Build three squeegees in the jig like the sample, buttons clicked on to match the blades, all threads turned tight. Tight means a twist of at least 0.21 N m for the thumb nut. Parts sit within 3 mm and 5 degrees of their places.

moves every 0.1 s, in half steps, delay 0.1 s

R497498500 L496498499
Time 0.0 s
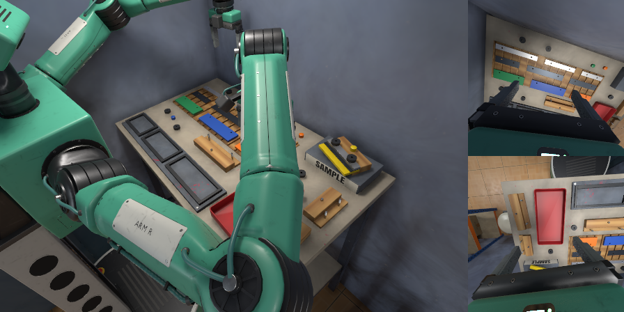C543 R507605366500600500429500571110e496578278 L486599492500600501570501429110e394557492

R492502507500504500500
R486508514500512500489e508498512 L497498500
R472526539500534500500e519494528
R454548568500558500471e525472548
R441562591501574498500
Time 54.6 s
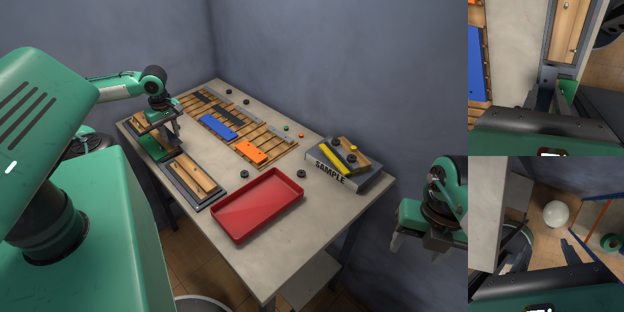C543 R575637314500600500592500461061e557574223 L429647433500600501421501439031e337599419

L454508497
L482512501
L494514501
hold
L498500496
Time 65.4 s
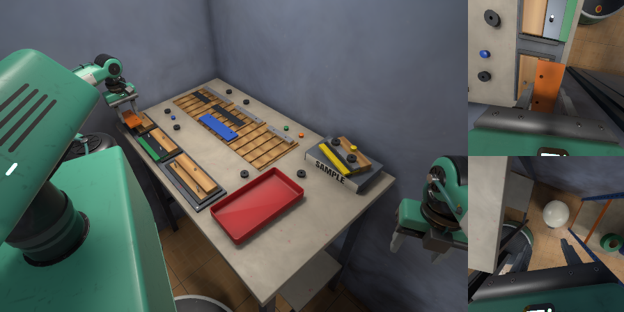C543 R575637314500600500592500461061e557574223 L384650472499600501421500439049e325600400

L500508497
L498508499
L498506499
L500506497
hold
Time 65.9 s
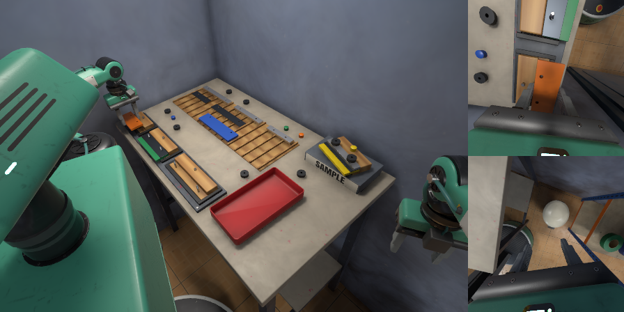C543 R575637314500600500592500461061e557574223 L384653472499600501421500439049e325600400

hold
hold
L498506499
L497512498500502500510
L500508497
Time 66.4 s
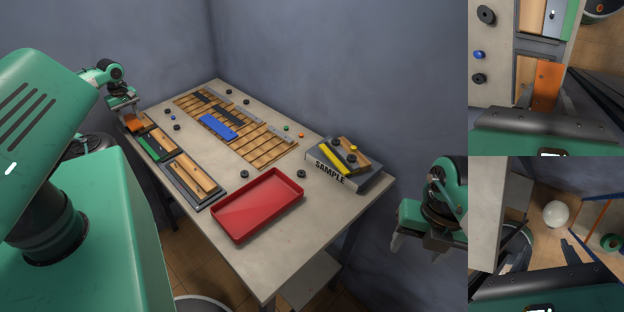C543 R575637314500600500592500461061e557574223 L383655472499600501420500440052e325600400

L500500497500500500506
hold
L498496499
L500484497
L501470498
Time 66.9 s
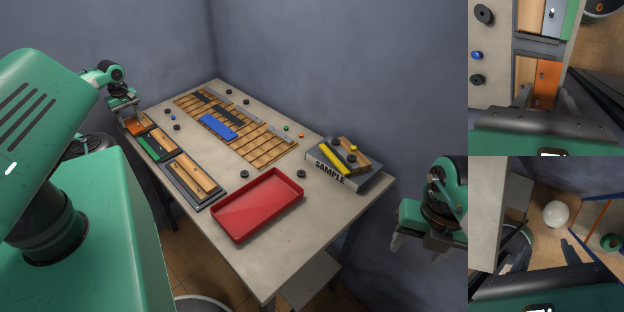C543 R575637314500600500592500461061e557574223 L384655472499600500420499439058e325600400

L512460507
L529462521500500500496e518498535
L561476546e539498567
L589490568500500500495e562500595
L606498579e581500607
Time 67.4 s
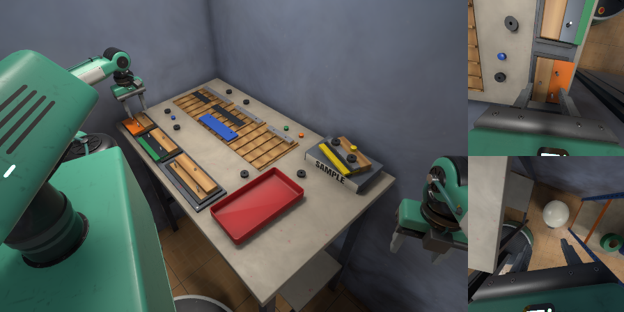C543 R575637314500600500592500461061e557575223 L396647482499600500420499439049e333599414

L612498581503500500495e589502604
L610498580e599502597
L609496581e609502591
L611498583
L611498583501500498500
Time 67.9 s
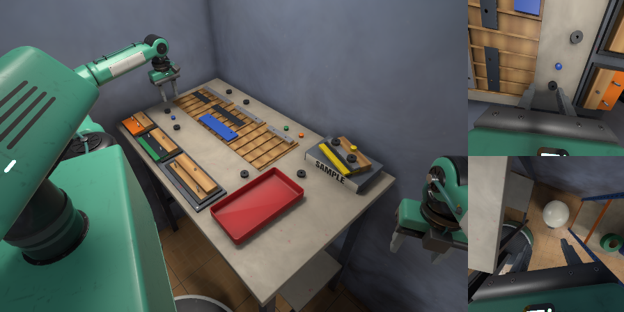C543 R575638314500600500592500461061e557574223 L426647505499600501420500439044e361599440

L606496579
L595498573503500500497
L567508551
L537518527
L511522512
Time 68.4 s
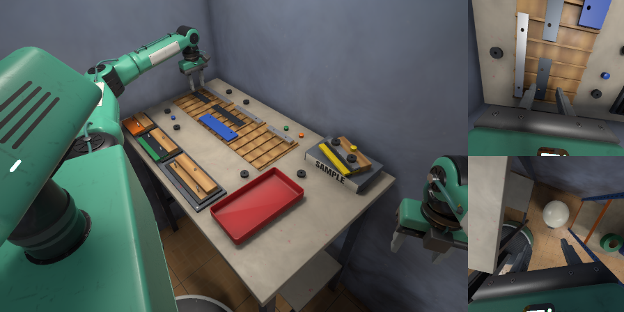C543 R576638314500600500592500461061e557574223 L448649521500600500420500439041e385600451

L500522503
L498514499
hold
hold
hold
hold
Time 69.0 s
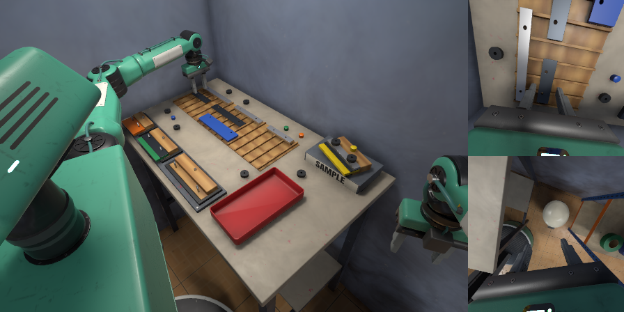C543 R575637314500600500592500461061e557574222 L449653522500600501420500439041e387601452

hold
hold
L497496498
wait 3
L498512496
L498528496
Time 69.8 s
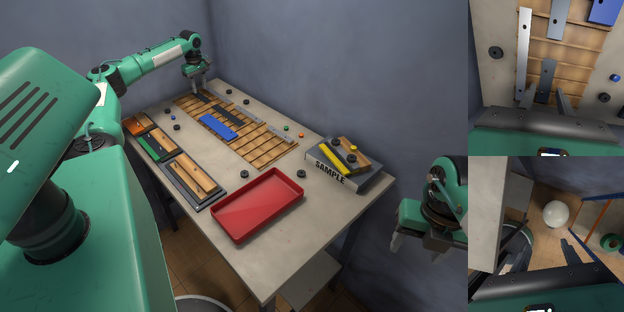C543 R575637314500600500592500461061e557574223 L448653522500600501420501439041e387601451

L497534498
L498532499
L498524499
L500514497500500500495
hold
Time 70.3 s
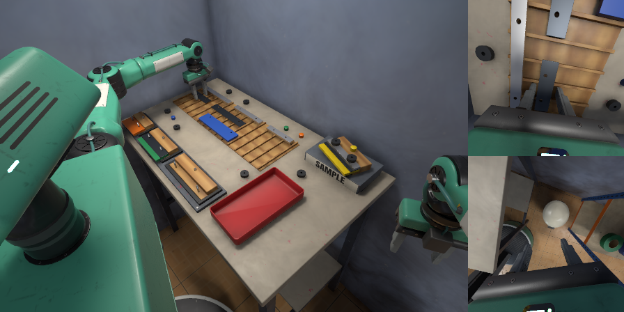C543 R575637314500600500592500461061e557574223 L448661522500600501420500439041e387602452

hold
L500500497
L500500497500500500486
hold
hold
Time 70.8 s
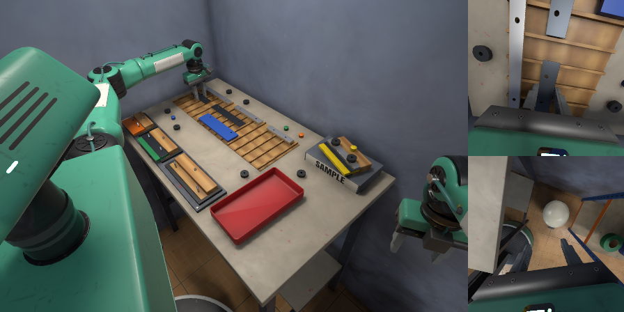C543 R575637314500600500592500461061e557574223 L448662522500600501420500439031e387602452

hold
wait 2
L498484499
L498462499
L493434492
L484418482
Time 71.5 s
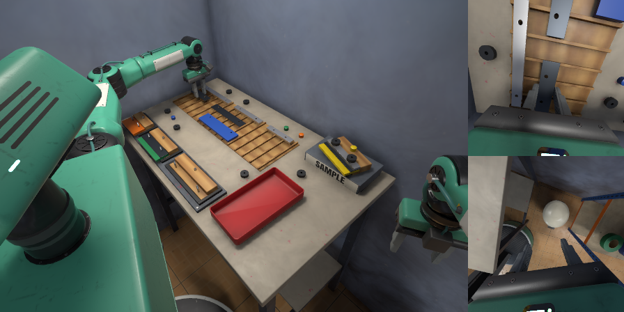C543 R575637314500600500592500461061e557574223 L448655522500600501420500440031e386601451

L453438463
L422470441
L399490425e386494450
L389496414e380500438
L387498410e383498425
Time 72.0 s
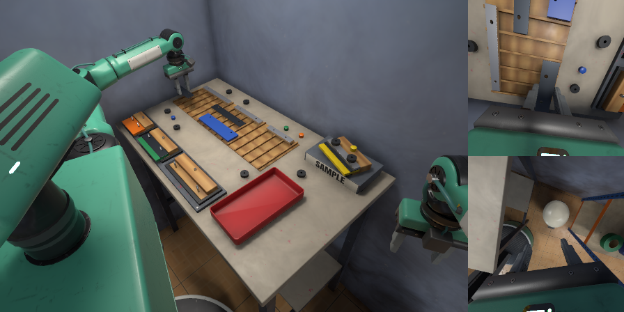C543 R575637314500600500592500461061e557574222 L430647508499600502420501439031e368599444

L387498410e391496419
L384500411e399500412
L386500412e407502405
L388498413
L397500418
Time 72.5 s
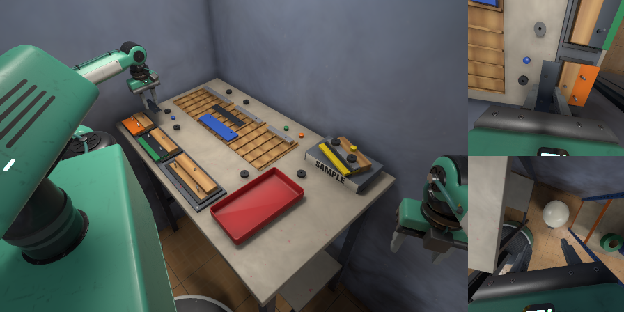C543 R575637314500600500592500461061e557574223 L397647482500600502420501439031e333599414

L422502438
L451506461e472504452
L477512481
L492514494
hold
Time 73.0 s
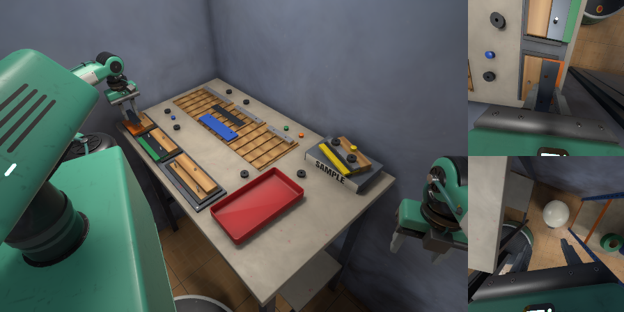C543 R575637314500600500592500461061e557574223 L385649473499600501420500439031e326599402

L500500497
hold
hold
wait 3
L497500498
L497504498
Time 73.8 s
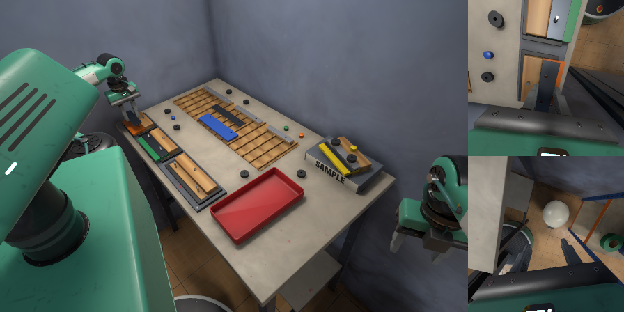C543 R575637314500600500592500461061e557574223 L385650473499600501420500439031e326599402

L498506499
L500506497
L500508497
L498508499
L498506499
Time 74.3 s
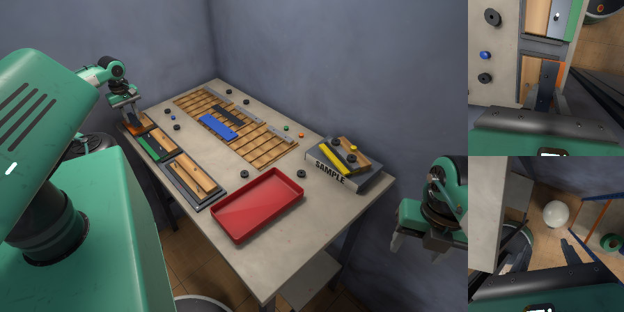C543 R575637314500600500592500461061e557574223 L385653473499600501420500439031e326599401

L500506497501500498500
hold
hold
hold
L500502497
L498506499500500500510
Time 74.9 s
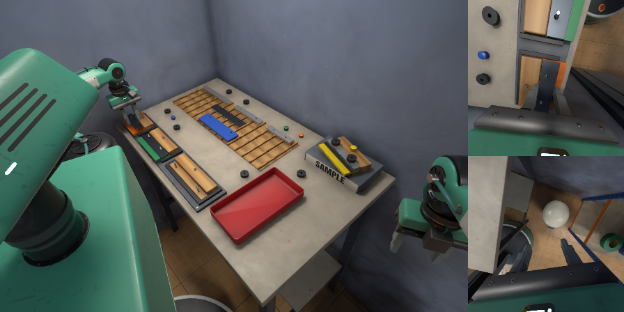C543 R575637314500600500592500461061e557574223 L385654473500600501420501439031e325600401

L498504499
L500500497500500500503
hold
L498494496
L497482498
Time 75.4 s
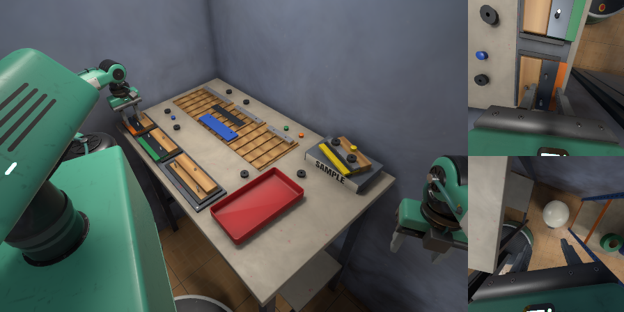C543 R575637314500600500592500461061e557574223 L385655473500600501420501439040e325600401

L501470498e502500504
L518462499e507498513
L541462500e516492528
L578474501e532494553
L614490504500500500497e550500578
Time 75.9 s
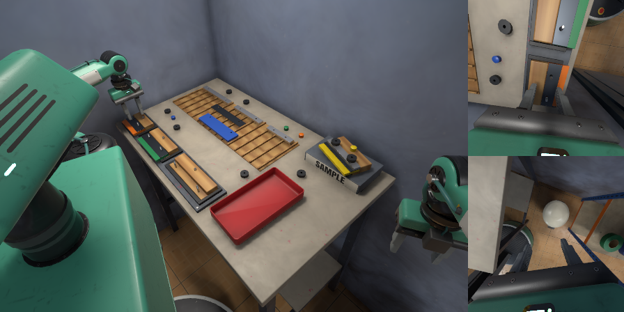C543 R575638314500600500592500461061e557575223 L395647474500600501421501439040e329599407

L635496507e566502593
Re502502501 L640498504500500500500e578500595
L641498502e589500594
L640498504500500500497e596506589
L640496504
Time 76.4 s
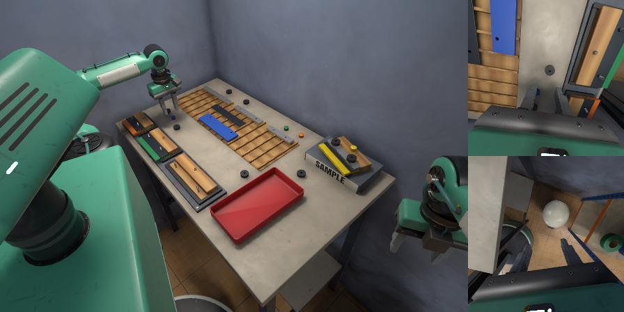C543 R575637314500600500592500461061e557575223 L429647476499600501421500439034e345599428

L640498504
L640496504
L640496504
L640496504
L639498505501500498497
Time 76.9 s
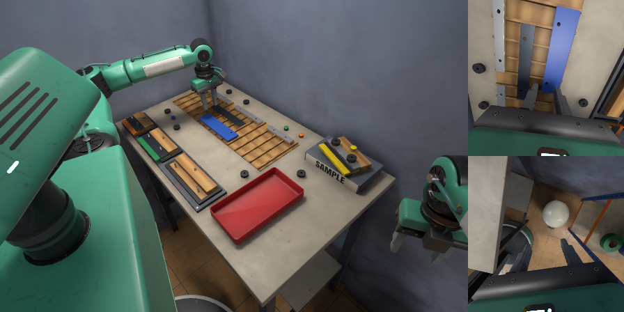C543 R575637314500600500592500461061e557574223 L472647478499600501421500439034e383600451

L634498505e632504530
L623498503e623500521
L588506501
L550516501
L517524501
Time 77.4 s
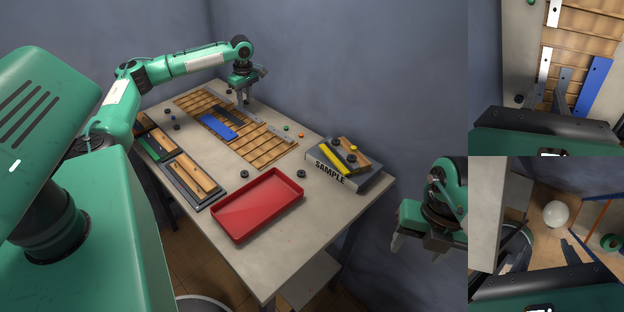C543 R576638314500600500592500461061e557574223 L500649480500600501421500439031e410601455

L501524498
L498514499
L498502499
hold
hold
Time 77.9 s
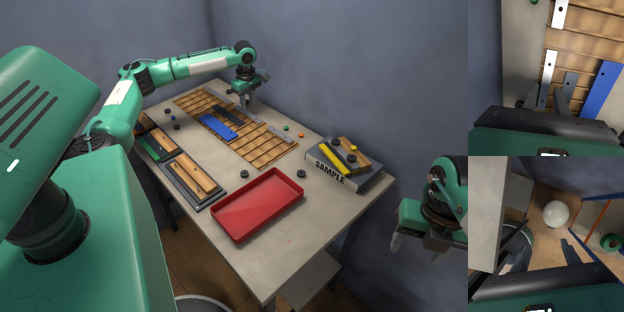C543 R575637314500600500592500461061e557574222 L500653480500600501421501439031e410602455

L498510499
L498524499
L500532500
L500530500
L498522499
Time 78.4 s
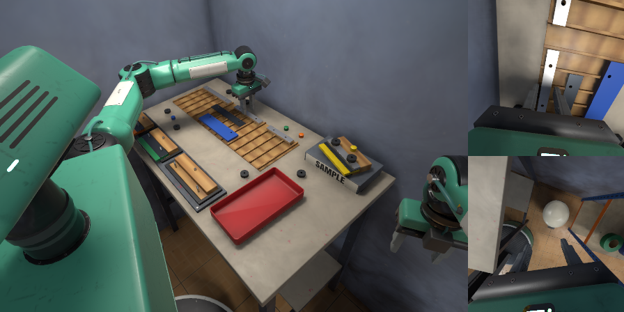C543 R575637314500600500592500461061e557574223 L501658480500600501421501439031e410604455

L500510497500500500495
L498502496
L498500496500500500486
hold
hold
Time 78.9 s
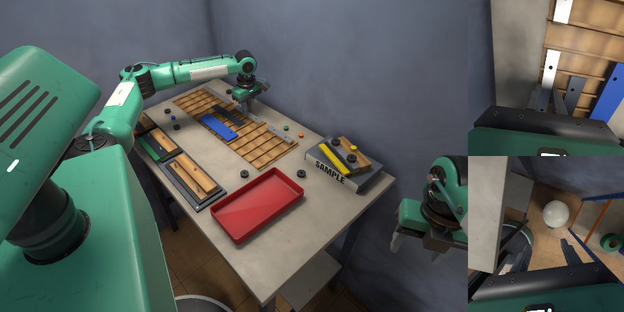C543 R575637314500600500592500461061e557574223 L500661480500600501421501439021e410604455

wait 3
L498480499
L497460498
L492434494
L480422487
L446442472
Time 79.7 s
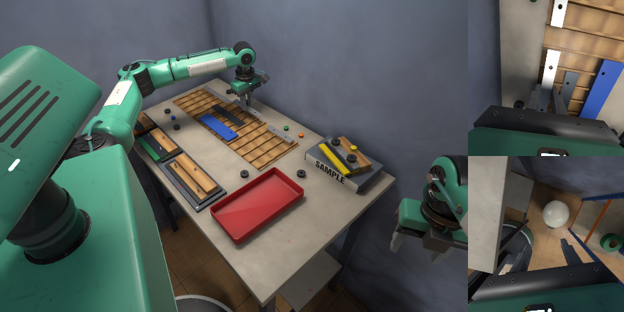C543 R575637314500600500592500461061e557574223 L498649479500600501421501439021e408602455

L411472458
L384492446
L375496439
L372498436
L370498435e376494453
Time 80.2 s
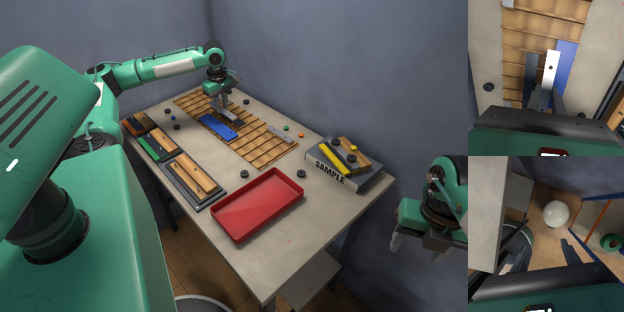C543 R575637314500600500592500461061e557574223 L469646465500600502421501439021e377599448

L369498437e376500440
L369500437e378502429
L369498437e381496415
L370498435e385500404
L373498438e394500393
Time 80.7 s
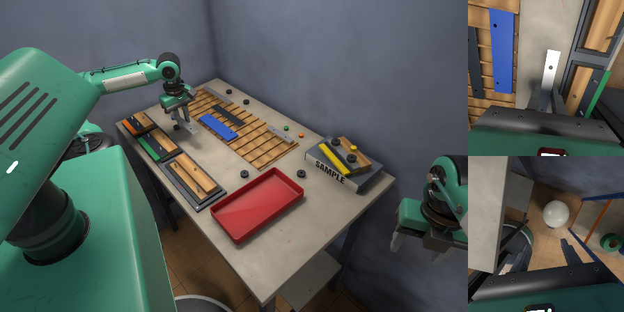C543 R575637314500600500592500461061e557574223 L434646448500600502421501439021e344599426

L381500441e406502387
L411504455e430506408
L444506471
L474512487
L491514495
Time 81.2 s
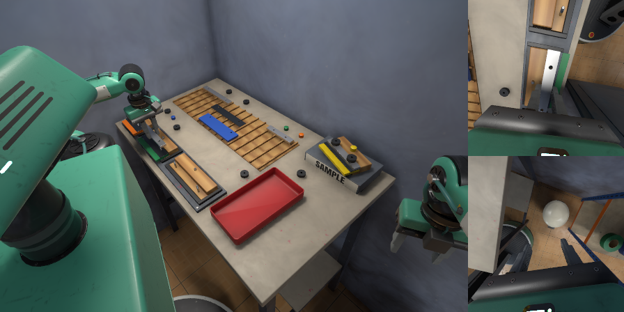C543 R575637314500600500592500461061e557574223 L414648438500600501421501439021e327600405

hold
L500500497
hold
hold
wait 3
L498500499
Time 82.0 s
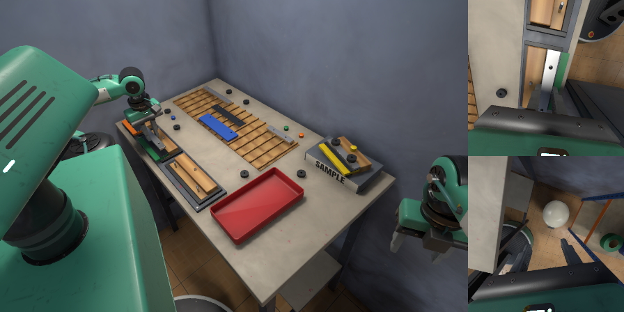C543 R575637314500600500592500461061e557574223 L414649438500600501421500439021e327600405

L498504499
L500506497
L498506496
L498508496
L500508497
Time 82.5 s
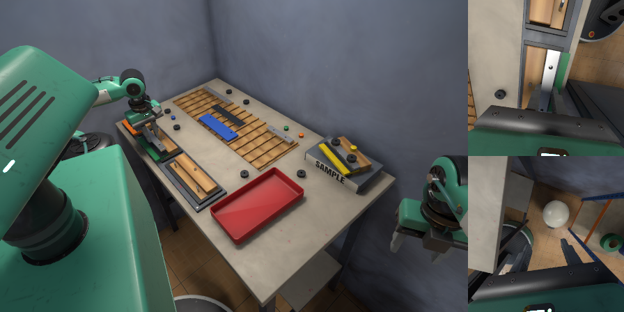C543 R575637314500600500592500461061e557574223 L414652438500600501421500439021e327599405

L500506497
L498506499
hold
hold
hold
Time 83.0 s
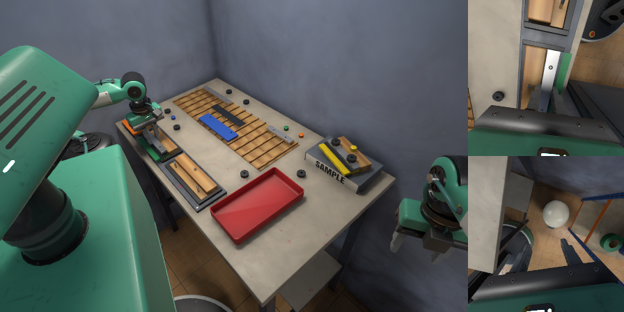C543 R575637314500600500592500461061e557574223 L414653438500600501421500439021e327599405

L500506497
L500512497500500500510
L500508497
L498502499500500500503
hold
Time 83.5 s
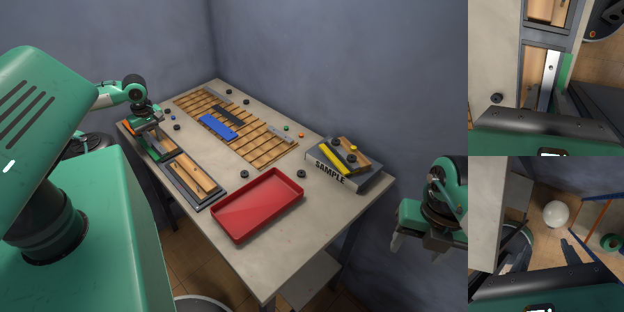C543 R575637314500600500592500461061e557574223 L414655438500600501421500439031e327599405

L498496496
L498482496e498506499
L501468498e505510504
Re500502500 L518462499e513502523
L538462500e528496545
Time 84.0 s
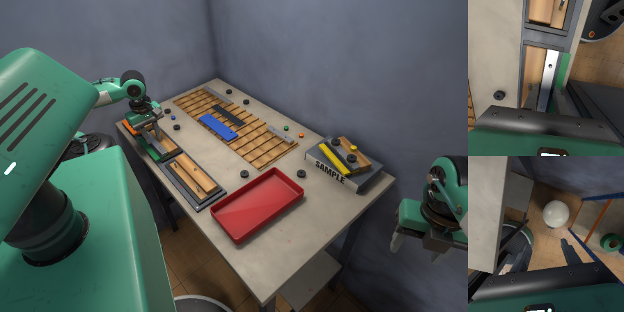C543 R575637314500600500592500461061e557574223 L415650438500600501421501439030e328600406

L577476503e558496584
L614490504e590494615
L634498505e615496625
L640498504e630502616
L638498503
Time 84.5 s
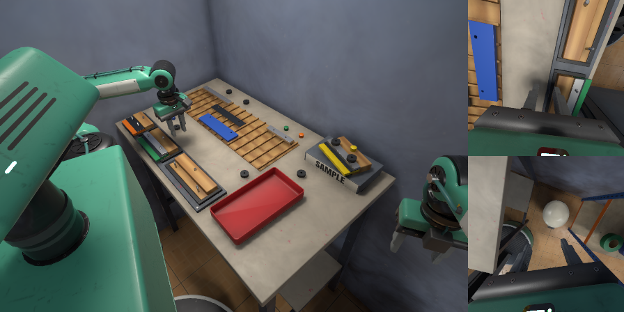C543 R575638314500600500592500461061e557574223 L446647440500600501421500439030e353599435

L638498503
L640496504
L638498503
L640498504
L640496504e646502532
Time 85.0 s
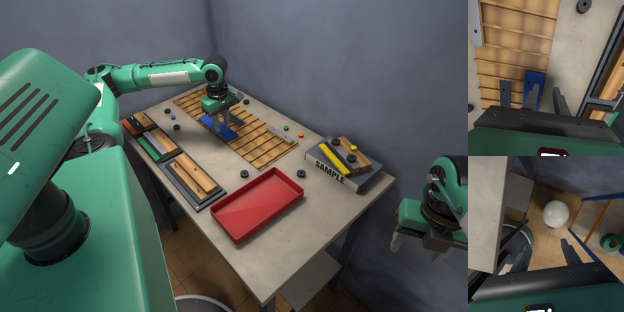C543 R575637314500600500592500461061e557574223 L484647442500600500421500439030e393601453

L639496505e643498519
L639496505e640500507
L633498506e633502496
L622498505
L586508504
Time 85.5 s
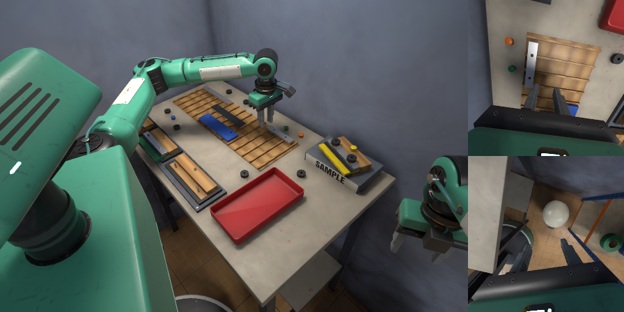C543 R575637314500600500592500461061e557574223 L518647444500600500421500439030e423601455

L547520502
L516524502
L503524502
L499514502
L497504500
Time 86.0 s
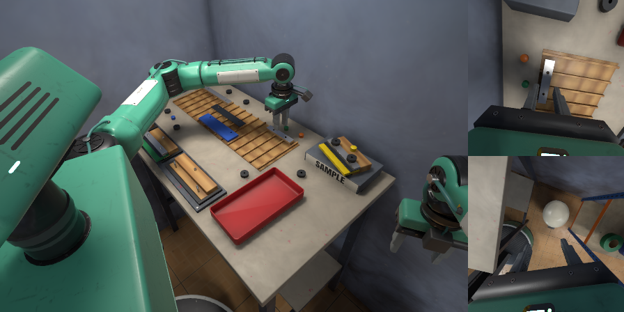C543 R575637314500600500592500461061e557574222 L528653444500600501421500439030e436603453

hold
hold
L498510499
L498524499
L498532499
L498530499
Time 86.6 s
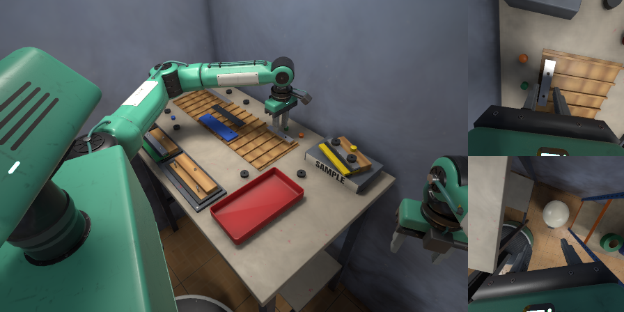C543 R575637314500600500592500461061e557574222 L528656444500600501421501439030e435604453

L498522499
L498510499501500498496
L500504497
L500500497500500500486
hold
